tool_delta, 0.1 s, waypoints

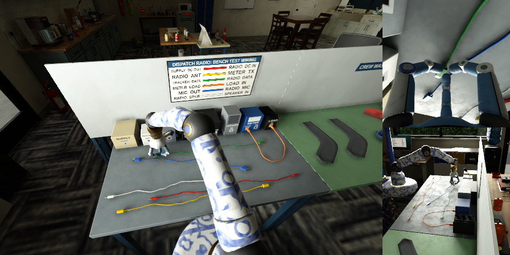R -177 704 552, -1 100 0, 16 0 -99, 14, tips 0 -15 133, 13 7 133, -12 7 132. Base. Head -10 42. Camera 722, 0 67 74, 100 0 0

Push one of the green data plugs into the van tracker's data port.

R506500502500499501498t500501499i497498498m503498498 B500501500 E501500
